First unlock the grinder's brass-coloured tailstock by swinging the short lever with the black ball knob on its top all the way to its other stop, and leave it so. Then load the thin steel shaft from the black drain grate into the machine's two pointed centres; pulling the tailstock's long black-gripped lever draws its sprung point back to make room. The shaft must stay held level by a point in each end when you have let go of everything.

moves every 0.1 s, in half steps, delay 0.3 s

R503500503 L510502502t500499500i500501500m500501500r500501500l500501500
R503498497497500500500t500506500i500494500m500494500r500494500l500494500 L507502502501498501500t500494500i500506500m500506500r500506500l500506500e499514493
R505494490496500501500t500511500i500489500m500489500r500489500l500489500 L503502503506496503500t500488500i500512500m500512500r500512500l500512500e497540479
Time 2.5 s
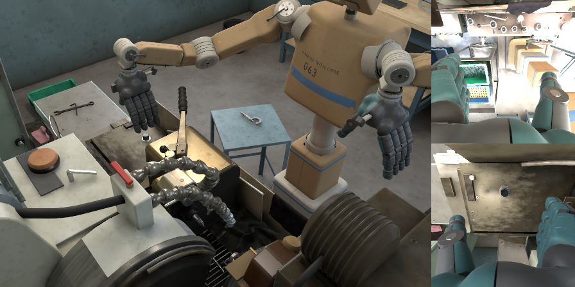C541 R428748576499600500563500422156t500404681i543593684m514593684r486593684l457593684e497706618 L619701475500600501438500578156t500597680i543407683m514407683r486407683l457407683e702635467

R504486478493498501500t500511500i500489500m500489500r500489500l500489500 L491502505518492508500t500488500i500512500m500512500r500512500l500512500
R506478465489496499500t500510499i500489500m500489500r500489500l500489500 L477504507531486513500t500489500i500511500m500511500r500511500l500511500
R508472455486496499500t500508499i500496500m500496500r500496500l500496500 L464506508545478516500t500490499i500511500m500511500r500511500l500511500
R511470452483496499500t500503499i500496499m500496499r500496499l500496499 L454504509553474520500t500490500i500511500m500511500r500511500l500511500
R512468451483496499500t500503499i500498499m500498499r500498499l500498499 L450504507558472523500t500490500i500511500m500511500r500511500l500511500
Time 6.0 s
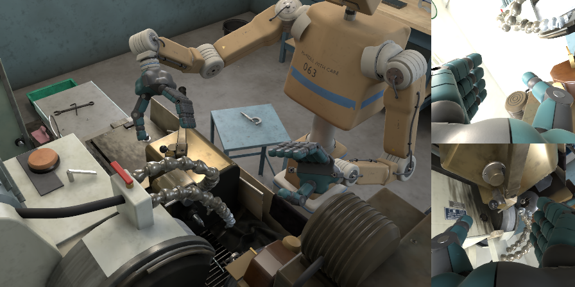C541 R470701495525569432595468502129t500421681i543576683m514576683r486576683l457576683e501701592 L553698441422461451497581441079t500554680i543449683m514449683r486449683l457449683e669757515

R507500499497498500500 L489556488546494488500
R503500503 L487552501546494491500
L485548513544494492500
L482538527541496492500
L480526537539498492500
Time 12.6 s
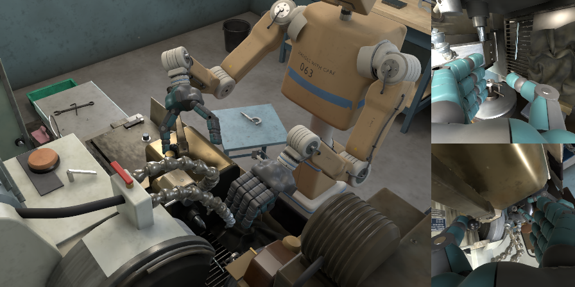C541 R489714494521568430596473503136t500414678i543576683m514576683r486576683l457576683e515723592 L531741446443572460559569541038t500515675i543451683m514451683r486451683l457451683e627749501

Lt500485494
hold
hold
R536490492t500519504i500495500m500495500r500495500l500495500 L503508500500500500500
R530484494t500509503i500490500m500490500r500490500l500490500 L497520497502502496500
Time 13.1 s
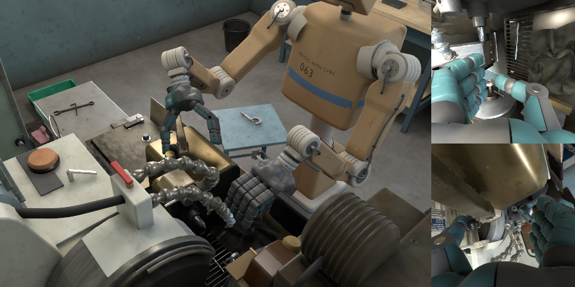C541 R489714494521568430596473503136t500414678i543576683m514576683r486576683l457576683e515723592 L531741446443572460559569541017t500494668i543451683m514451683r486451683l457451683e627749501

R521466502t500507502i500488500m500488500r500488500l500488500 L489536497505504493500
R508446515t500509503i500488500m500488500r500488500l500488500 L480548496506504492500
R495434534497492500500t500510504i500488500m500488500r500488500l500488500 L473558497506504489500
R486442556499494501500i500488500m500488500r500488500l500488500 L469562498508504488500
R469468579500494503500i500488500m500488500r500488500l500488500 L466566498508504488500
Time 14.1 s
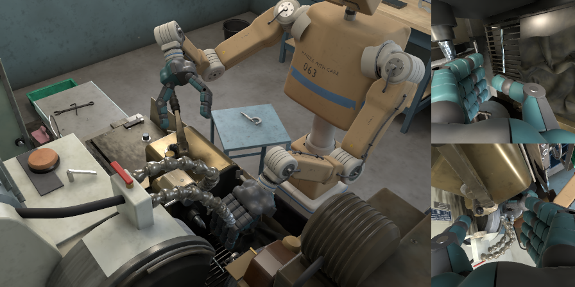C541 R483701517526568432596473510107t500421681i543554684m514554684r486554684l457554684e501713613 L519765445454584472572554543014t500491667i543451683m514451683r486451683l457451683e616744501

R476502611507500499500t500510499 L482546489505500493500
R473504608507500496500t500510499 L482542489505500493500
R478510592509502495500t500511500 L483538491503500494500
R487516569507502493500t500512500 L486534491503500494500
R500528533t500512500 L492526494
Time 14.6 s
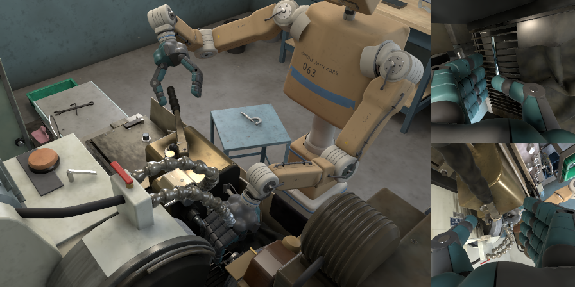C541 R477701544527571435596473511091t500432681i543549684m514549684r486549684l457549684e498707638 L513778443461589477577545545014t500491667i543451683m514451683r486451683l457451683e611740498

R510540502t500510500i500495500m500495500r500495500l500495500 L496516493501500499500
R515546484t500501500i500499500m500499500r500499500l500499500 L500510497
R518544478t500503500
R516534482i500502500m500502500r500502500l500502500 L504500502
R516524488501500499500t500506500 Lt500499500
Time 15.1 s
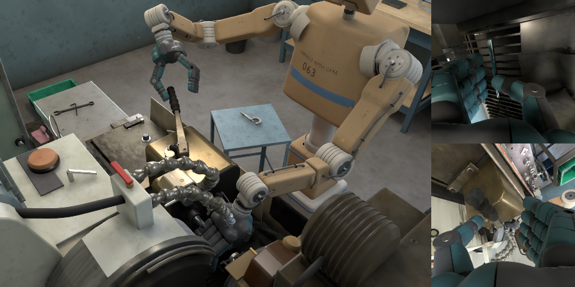C541 R475710554529572437595469509075t500446680i543547684m514547684r486547684l457547684e501707651 L510785441465591480579541546014t500491667i543451683m514451683r486451683l457451683e606735495

Rt500507500
Rt500507500
Rt500508500
Rt500509500
hold
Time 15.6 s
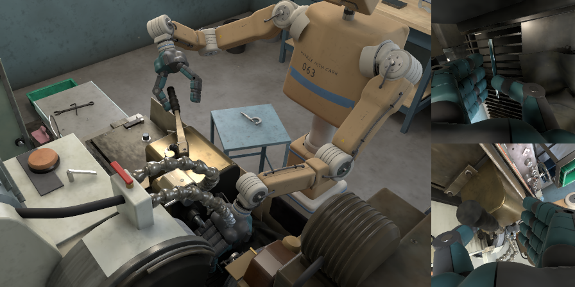C541 R477715551529573438595469508078t500444680i543548684m514548684r486548684l457548684e502711649 L510785441465591479579541546013t500490667i543451683m514451683r486451683l457451683e606736495

Rt500509499 Lt500501500
Rt500509499 L504500502
Rt500510499 L501500501
hold
Rt500510499
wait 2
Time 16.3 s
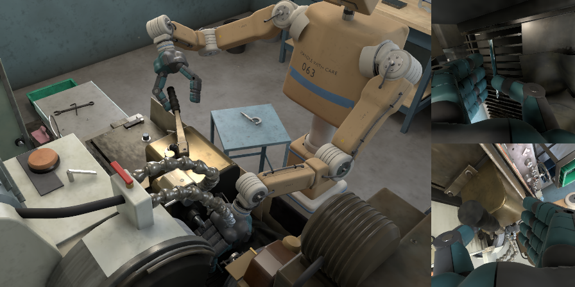C541 R476715551529573438595469508076t500446680i543549684m514549684r486549684l457549684e502711649 L509785441465591479579541546013t500491667i543451683m514451683r486451683l457451683e606736495

Rt500510499 L504504502
L504508502
Rt500511499 L504512502
L506514503t500500501
R506500500 L506498500t500501502
Lt500504504
Lt500503503
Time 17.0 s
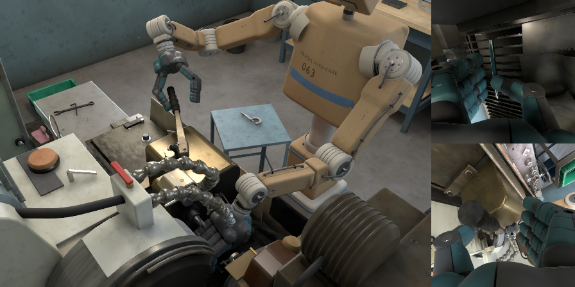C541 R476715551530573438595469509076t500447680i543549684m514549684r486549684l457549684e502711649 L509785442464591479579541545012t500489665i543451683m514451683r486451683l457451683e606736496

Rt500510500 L504502502t500501501
Lt500500499
Rt500509500
Li500512500m500512500r500512500l500512500
hold
Rt500508500 Li500512500m500512500r500512500l500512500
L504500502i500511500m500511500r500511500l500511500
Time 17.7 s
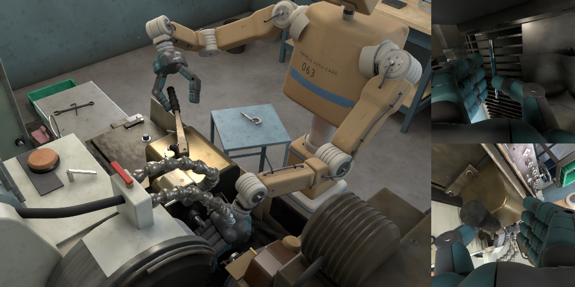C541 R476716551529573438595469508073t500449680i543549684m514549684r486549684l457549684e502711648 L509785442465591479579541546013t500491667i543452683m514452683r486452683l457452683e606736496

hold
hold
Rt500508499 Li500506500m500506500r500506500l500506500
Li500506500m500506500r500506500l500506500
Rt500507499 Lt500499500i500507500m500507500r500507500l500507500
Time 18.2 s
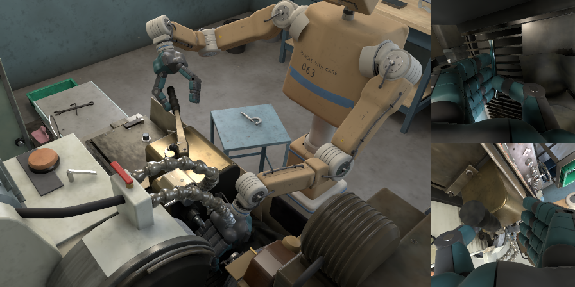C541 R476716551529573438595469508074t500449681i543549684m514549684r486549684l457549684e502711648 L509785442465591479579541546000t500491666i543468683m514468683r486468683l457468683e606736496

Lt500498500
Lt500496499i500504499m500504499r500504499l500504499
Lt500494498i500502498m500502498r500502498l500502498
Lt500492496i500500497m500500497r500500497l500500497
Lt500491495i500502497m500502497r500502497l500502497
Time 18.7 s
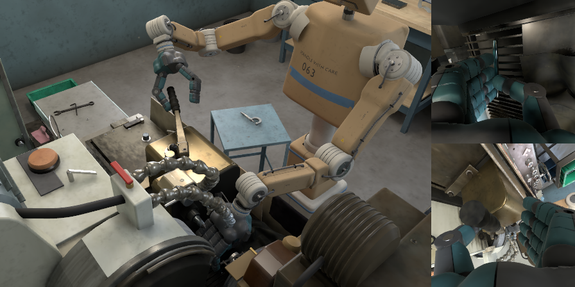C541 R476716551529573438595469508074t500448680i543549684m514549684r486549684l457549684e502711648 L509784442464591479579541545000t500493668i543472684m514472684r486472684l457472684e606736496

Lt500495496
Lt500501500i500501501m500501501r500501501l500501501
Lt500503501i500500502m500500502r500500502l500500502
Rt500506499
Lt500504501
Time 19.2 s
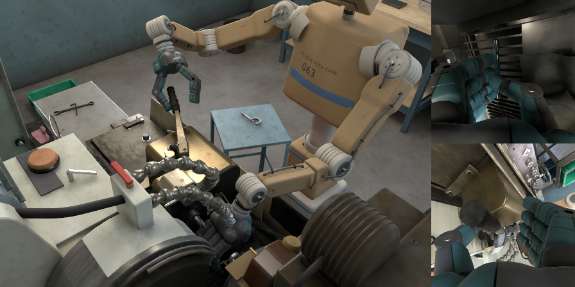C541 R476716551529573438595469508074t500449680i543549684m514549684r486549684l457549684e502711648 L509785442465591479579541546000t500487665i543473682m514473682r486473682l457473682e606736496

Lt500506502
Rt500506500 Lt500507503
Lt500508503
Lt500508504
Lt500506504
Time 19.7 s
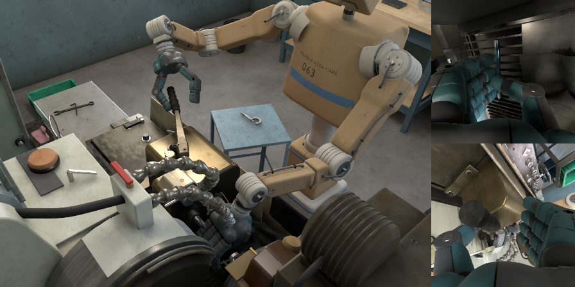C541 R476716551529573438595469509074t500448680i543549684m514549684r486549684l457549684e502711648 L509785442465591479579541545000t500490666i543473684m514473684r486473684l457473684e606736496

Lt500504505
Lt500502505
Lt500499504
Lt500498503
Rt500507500 Lt500498502
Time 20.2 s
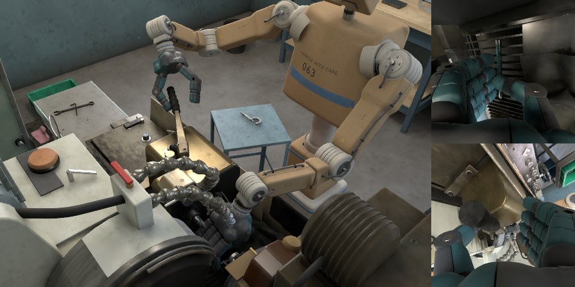C541 R476715551529573438595469509075t500448680i543549684m514549684r486549684l457549684e502711648 L509784442464591479579541545000t500492667i543473684m514473684r486473684l457473684e606736495

Lt500499501
Lt500502500
Rt500507500 Lt500504499
hold
hold
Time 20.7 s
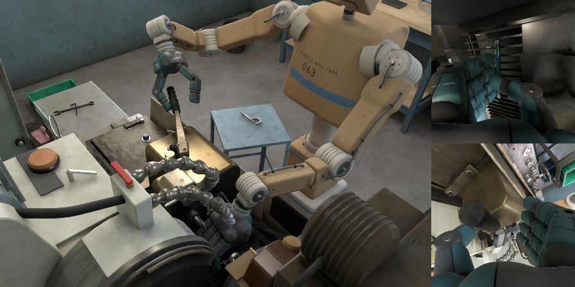C541 R476716551529573438595469509074t500448680i543549684m514549684r486549684l457549684e502711648 L509784442464591479579541545000t500488668i543473684m514473684r486473684l457473684e606736495

Lt500503500
hold
Rt500507499
hold
hold
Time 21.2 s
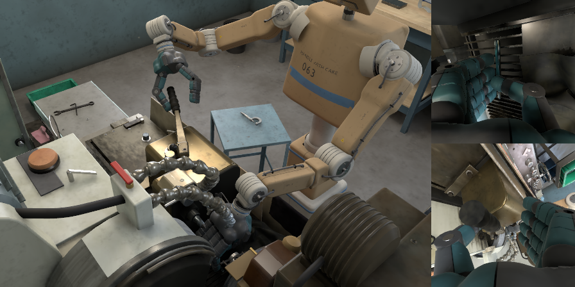C541 R476715551529573438595469508074t500448681i543549684m514549684r486549684l457549684e502711648 L509785442465591479579541545000t500490665i543473684m514473684r486473684l457473684e606736496

R507498505 L504498502
R504498504 L504496502
R500498506500502503500 L504490502
R495498510501506504500 L506486503
R491498511501506504500t500505500 L508486506500502500500
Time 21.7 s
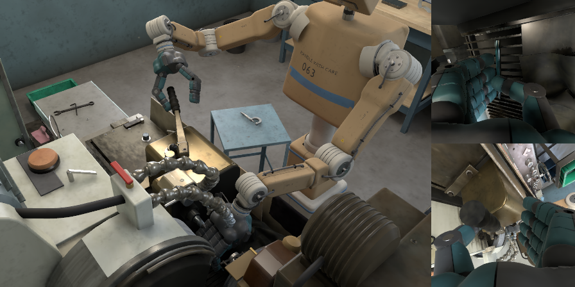C541 R476716551529573438595469509074t500449680i543549684m514549684r486549684l457549684e502711648 L509785442465591480579541546000t500491666i543473684m514473684r486473684l457473684e606736496

R491498511501506504500t500504500 L511492509
R493498507t500503500 L511496506501502501500
R496500504t500501500 L508498503501502501500
R500500500501502501500t500498500 L507502499500502500500
R501500499t500496500
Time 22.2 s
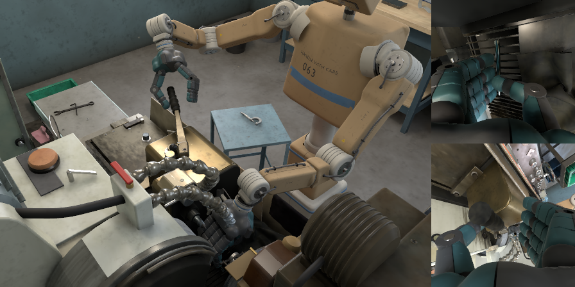C541 R473715553525574437596472505070t500453680i543549684m514549684r486549684l457549684e502710651 L511781443464591480579541545000t500491666i543473684m514473684r486473684l457473684e607737496

Rt500495500 L503500500
hold
hold
hold
hold
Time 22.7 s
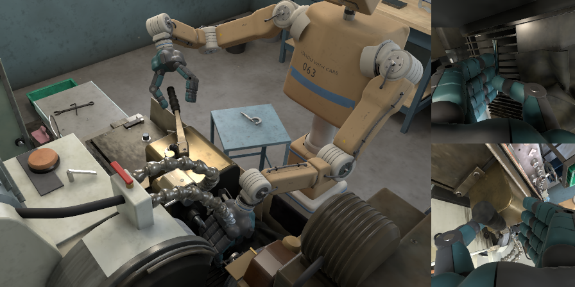C541 R473715553524574438596472504072t500450680i543549684m514549684r486549684l457549684e502710650 L511781443464591481580541544000t500491666i543473684m514473684r486473684l457473684e608737496

R506500500
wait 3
Lt500513509i500488500m500488500r500488500l500488500
Lt500512509
Li500488500m500488500r500488500l500488500
Li500488500m500488500r500488500l500488500
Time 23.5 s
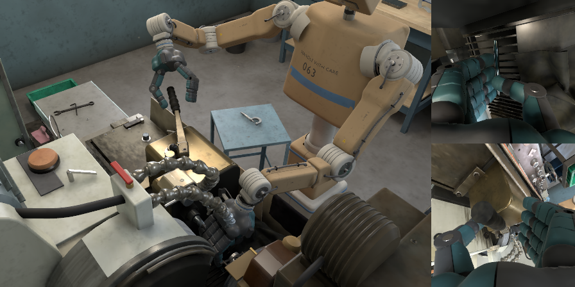C541 R473715553524574438596472504074t500448680i543549684m514549684r486549684l457549684e502710651 L511781443464591480580541544000t500492666i543473684m514473684r486473684l457473684e608737496

Li500490500m500490500r500490500l500490500
hold
hold
hold
hold
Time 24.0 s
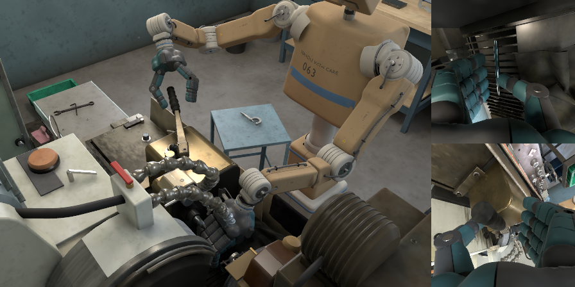C541 R473715553524574438596472504074t500448680i543549684m514549684r486549684l457549684e502710651 L511781443464591480580541544022t500503674i543454684m514454684r486454684l457454684e608737496

Lt500488492
hold
hold
hold
hold
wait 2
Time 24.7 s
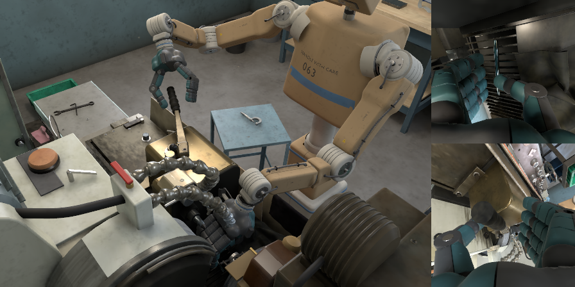C541 R473715553524574438596472504074t500448680i543549684m514549684r486549684l457549684e502710651 L511781443464591480580541544015t500493668i543452684m514452684r486452684l457452684e608737496

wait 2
L504504499
L504508499
L506512500
L506514500
L504514499
L503512500
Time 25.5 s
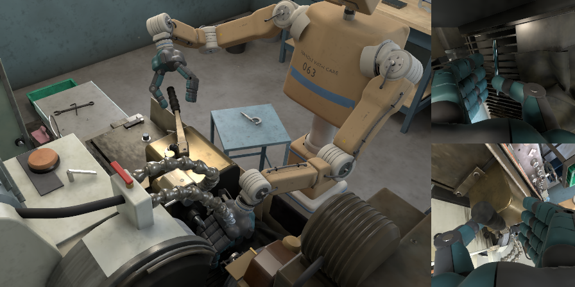C541 R473715553524574438596472504074t500448680i543549684m514549684r486549684l457549684e502710651 L511783443464591481580541544013t500491667i543452684m514452684r486452684l457452684e608737496

L503512500
L504510502
L506508500500500500500
L503506500
L503508500
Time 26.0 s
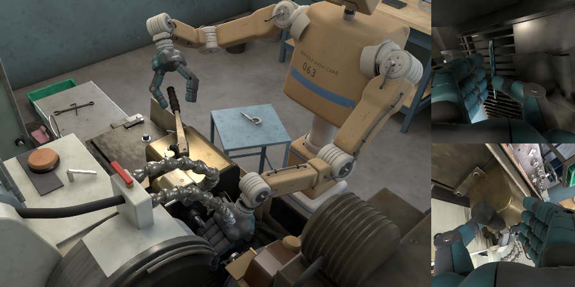C541 R473715553524574438596472504074t500448680i543549684m514549684r486549684l457549684e502710651 L512786443464591481580541544013t500491667i543452684m514452684r486452684l457452684e608738496

L503508500
L506510500t500499500
L503500500
L503498500
Lt500501502
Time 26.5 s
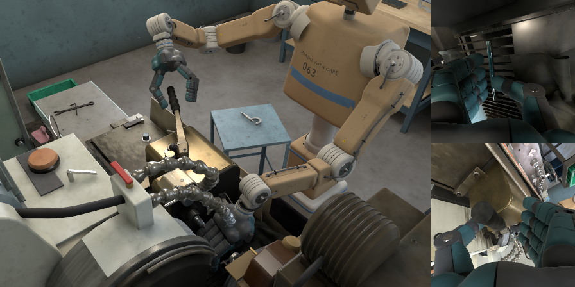C541 R473715553524574438596472504074t500448680i543549684m514549684r486549684l457549684e502710650 L512787443464591480580541544012t500490666i543452684m514452684r486452684l457452684e608738497

R506500500 Lt500501501
hold
Lt500501500
Li500513500m500513500r500513500l500513500
hold
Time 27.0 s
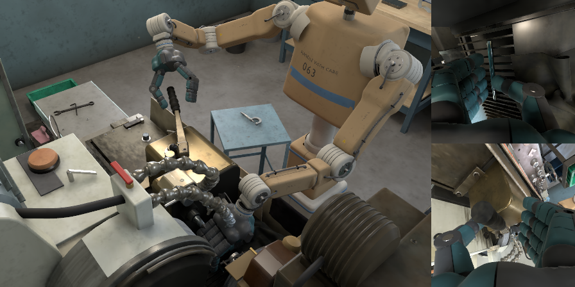C541 R473715553524574438596472504074t500448680i543549684m514549684r486549684l457549684e502710650 L511787443464591480580541544012t500490667i543452684m514452684r486452684l457452684e608737496

Li500512500m500512500r500512500l500512500
Li500512500m500512500r500512500l500512500
Li500512499m500512499r500512499l500512499
Li500513499m500513499r500513499l500513499
Lt500498499i500514498m500514498r500514498l500514498
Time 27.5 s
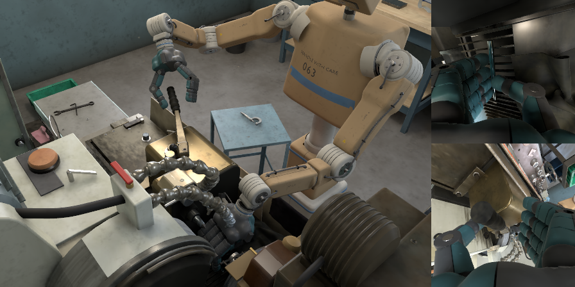C541 R473715553524574438596472504074t500448680i543549684m514549684r486549684l457549684e502710651 L511786443464591480580541544000t500491667i543465684m514465684r486465684l457465684e608737496

Lt500494497i500513497m500513497r500513497l500513497
Lt500490494i500511496m500511496r500511496l500511496
Lt500486491i500508496m500508496r500508496l500508496
Lt500483488i500504497m500504497r500505497l500504497
Lt500481487i500503497m500503497r500503497l500503497
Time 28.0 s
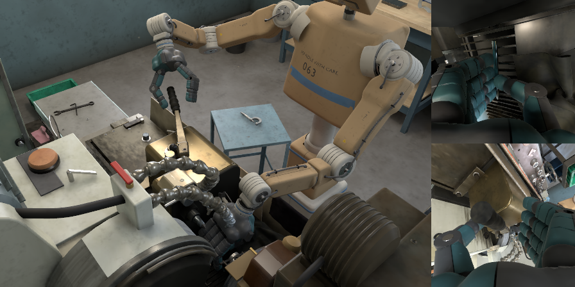C541 R473715553524574438596472504074t500448680i543549684m514549684r486549684l457549684e502710650 L511785443463591480579542544000t500495669i543472684m514472684r486472684l457472684e608737496

hold
L506506500
R508502500 L504502499
R517502504 L504496499
R529502506 L504486499
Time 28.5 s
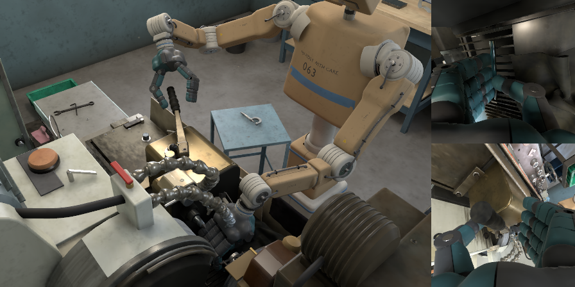C541 R473715553524574438596472504074t500448680i543549684m514549684r486549684l457549684e502710650 L512786443464591481580541544000t500491667i543468683m514468683r486468683l457468683e608738496

R542500508 L507474496497498503500
R556500506 L515466492495496507500
R569498505t500506500 L523462490492494512500
R578496500t500510500 L529456484489494518500
R578496497t500514500 L529454484485492522500
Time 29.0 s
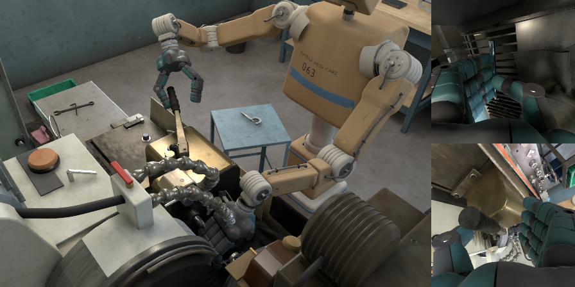C541 R478716554523575438596473503081t500441680i543549684m514549684r486549684l457549684e504710654 L512782442463591479579542544000t500491667i543467683m514467683r486467683l457467683e609738496

R570494494t500516500 L523454487483492526500
R560494492497496500500t500519500 L516456494483492526500
R549494491t500521500 L513456494480492526500
R540494491t500523500 L510456493480492526500
R533494492t500524499 L507456493482494525500
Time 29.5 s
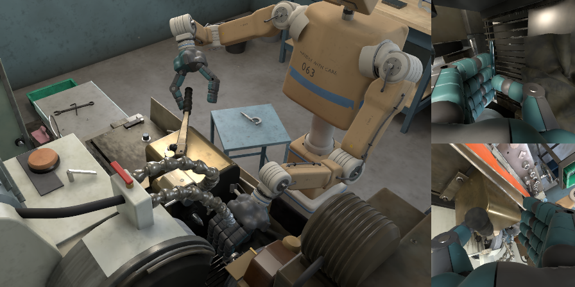C541 R494716554523575438596473502085t500437680i543549684m514549684r486549684l457549684e507712660 L517769438447577464564564543000t500491667i543467683m514467683r486467683l457467683e621747502

R532494490t500525499 L505458493483494523500
R530494492t500525498 L500460492485496522500
R530492492t500525498 L496460493483496520500
R530492492t500525497 L495462494485496519500
R533492492t500525497 L496468496488498516500
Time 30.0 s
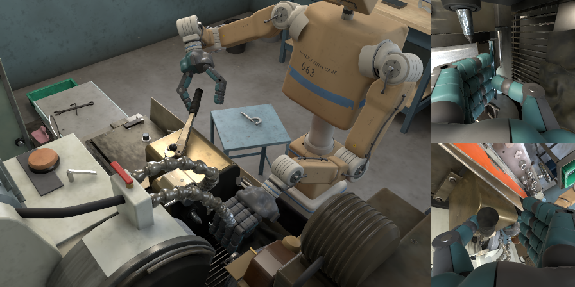C541 R498717552523575438596472502079t500443681i543549684m514549684r486549684l457549684e508714658 L518756436435557450545582534000t500491667i543467683m514467683r486467683l457467683e628752510

R533490492t500524496 L499478496491498511500
R534490490t500524496 L503488497495498507500
R536490489 L504494499498500504500
R539490489t500523496
R534488490
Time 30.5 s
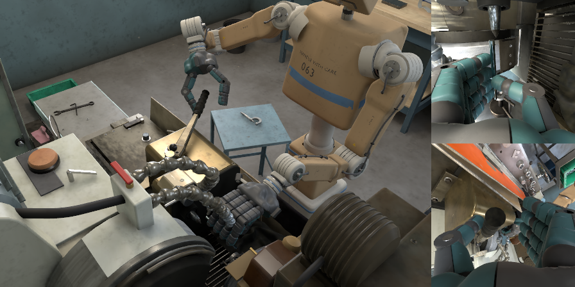C541 R502717551523575438596472502075t500447681i543549684m514549684r486549684l457549684e508717656 L516749435430543443534590527000t500491667i543467683m514467683r486467683l457467683e628753514

R534488490t500524496
R532490490t500525496 L507500499
Rt500527496
hold
Rt500529496
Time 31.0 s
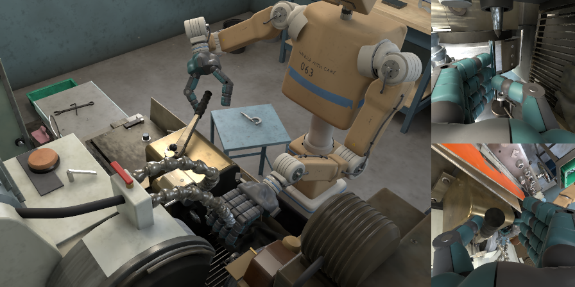C541 R504717550522575438596473501078t500444680i543549684m514549684r486549684l457549684e509718655 L515748435430543443534590527000t500491667i543467683m514467683r486467683l457467683e629753513

hold
Rt500530496
L506500497
Rt500531496 L507500496
Rt500532496
hold
Rt500533495
Rt500533495
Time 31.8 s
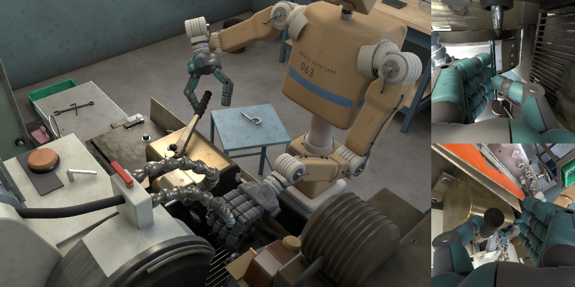C541 R504717550522575438596473500077t500445680i543549684m514549684r486549684l457549684e509718654 L516748434430543443534590527000t500491667i543467683m514467683r486467683l457467683e629753513

Rt500534495 L506504497
L503508497
L499514493501498501500
L496518490500496503500
R532488490 L496518487500496503500
Rt500534494 L498516489
R527488491 L501512489500498500500
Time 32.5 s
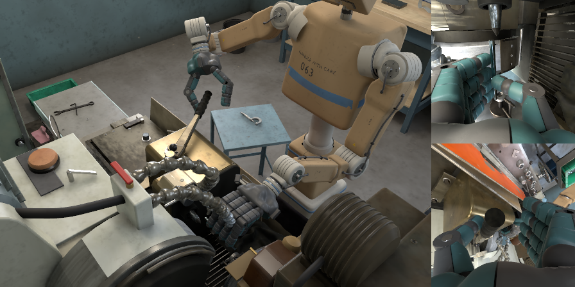C541 R504717550521575438596473500076t500446680i543549684m514549684r486549684l457549684e509718655 L515750434430543443533590527000t500491667i543467683m514467683r486467683l457467683e629753513

R523488493 L505508490
R511488498 L507504493
R500488503 L509502495
R490488507 L509500498
R481486509t500526494 L507500499
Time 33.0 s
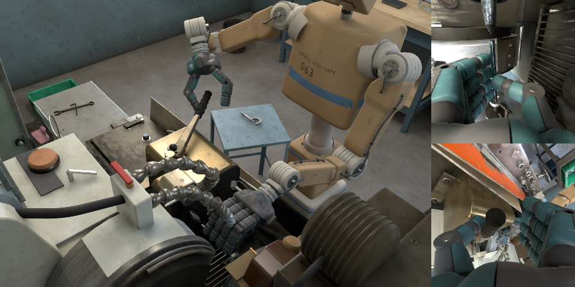C541 R503717551522575438596472501074t500448680i543549684m514549684r486549684l457549684e509717655 L513754430431542441532591528000t500491667i543467683m514467683r486467683l457467683e628753511

R474488507t500521495
R473488506t500517496 L504500499
R476488503t500514496
R479488500t500512497
R482488498t500509497
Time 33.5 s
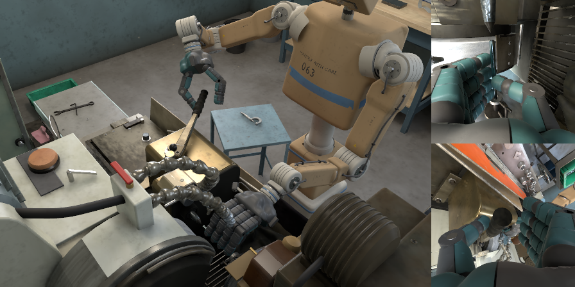C541 R495717553524575438596471503062t500460680i543549684m514549684r486549684l457549684e507713659 L514754430431543442532591528000t500491667i543467683m514467683r486467683l457467683e628753511

R485488495t500507498
R486488494t500505498
R485488492t500505499
R485490492t500504499
R486492491t500504500
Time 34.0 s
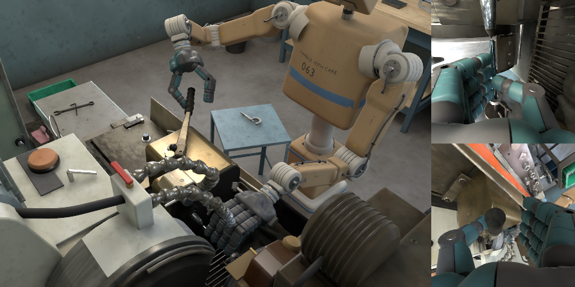C541 R487717555524575438596471503065t500458679i543549684m514549684r486549684l457549684e506711659 L514754430431543442532590528000t500491667i543467683m514467683r486467683l457467683e628752510

R491492490t500504500 L503502500
R492496494t500502500
R494498500t500501500
Rt500498501
Rt500496501
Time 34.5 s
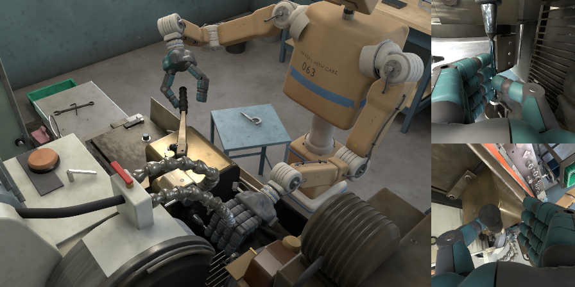C541 R482716554524574437596472504067t500455680i543549684m514549684r486549684l457549684e505711656 L514754430431542442532591528000t500491667i543467683m514467683r486467683l457467683e628752510

Rt500493501
hold
Rt500495500
hold
L501502501
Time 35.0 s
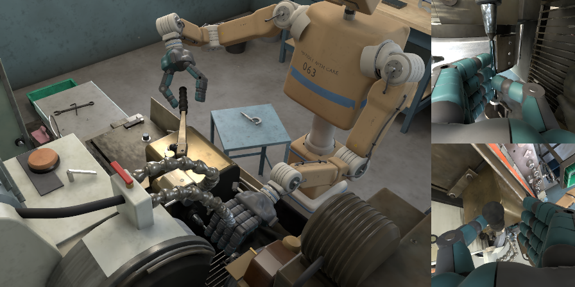C541 R481715554524574437596473504070t500452680i543549684m514549684r486549684l457549684e504710656 L514754430431542442532591528000t500490667i543467683m514467683r486467683l457467683e627752511

R503502500 L500502503
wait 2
R501500501 Lt500500499i500504501m500504501r500504501l500503501
R501494504 Li500502500m500502500r500502500l500502500
R498488507 Lt500500499i500500499m500500499r500500499l500500499
R495478513 L501504501t500501500i500499499m500499499r500499499l500499499
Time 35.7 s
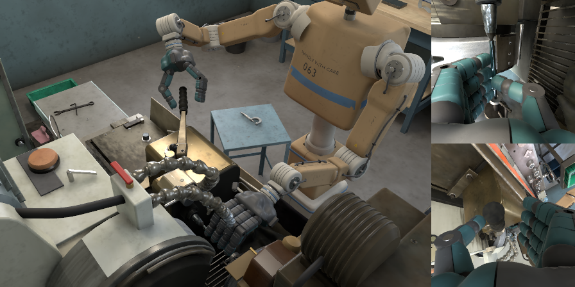C541 R481716554524574437596473504074t500449680i543549684m514549684r486549684l457549684e504710656 L514754430431542441532591528000t500490667i543467683m514467683r486467683l457467683e627752511

R493468519 L504502502i500498499m500498499r500498499l500498499
R492456526501500501500 L508500503t500502501i500497500m500497500r500497500l500497500
R490448531 L512494508t500504501i500496500m500496500r500496500l500496500
R490444533 L522486515t500523508i500491501m500491501r500491501l500491501
R491444535 L531478523t500533511i500486501m500486501r500486501l500486501
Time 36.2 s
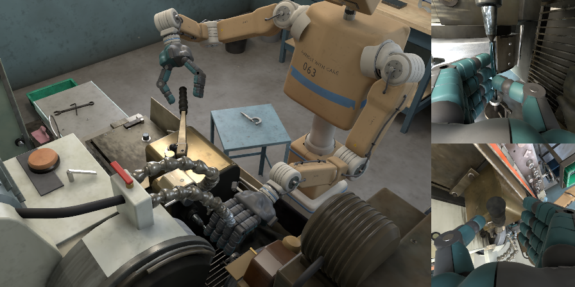C541 R478710558524574437596473504074t500449680i543549684m514549684r486549684l457549684e502703660 L514754430431542441532591528001t500492667i543465683m514465683r486465683l457465683e627752511

R494458527 L539472532t500540511i500482501m500482501r500482501l500482501
R498474518 L544466536t500540507i500487500m500487500r500487500l500487500
R501488507 L544468536t500530504i500494500m500494500r500494500l500494500
L541470533t500521502i500500499m500500499r500500499l500501500
L530478524i500503500m500503500r500503500l500503500
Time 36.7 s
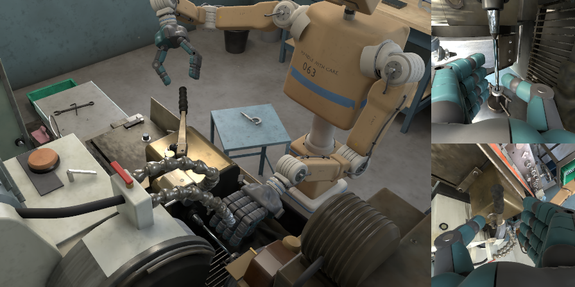C541 R475697565523575438596473504074t500449680i543549684m514549684r486549684l457549684e501692665 L520749435431542441532591528037t500515676i543452684m514452684r486452684l457452684e630754516

L521486514i500504500m500504500r500504500l500504500
L511494506i500505500m500505500r500505500l500505500
Li500505500m500505500r500505500l500505500
L503500500i500505500m500505500r500505500l500505500
Li500505500m500505500r500505500l500505500
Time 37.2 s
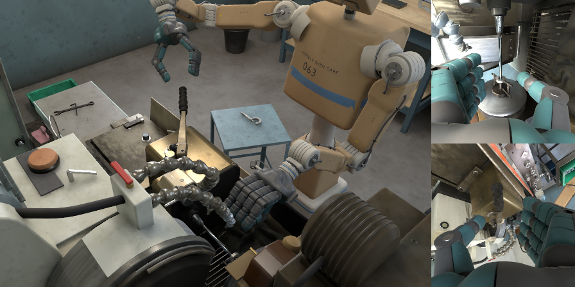C541 R475696566524575438596473504074t500449680i543549684m514549684r486549684l457549684e501691665 L529741443431542441532591528071t500545680i543449684m514449684r486449684l457449684e633756524

Li500504500m500504500r500504500l500504500
hold
hold
R506500500
hold
